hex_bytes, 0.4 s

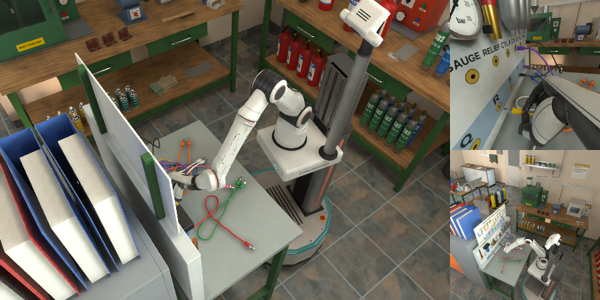R -244 1347 835, -51 80 -33, -55 0 84, 0, tips 23 57 155, 26 77 158, 10 64 89, -15 61 79, -31 60 72. Base. Camera 1409, 1 77 64, 100 -1 0

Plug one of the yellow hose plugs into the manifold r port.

800800800800800800FFF800800800800800800800800800800800800800800800800800800
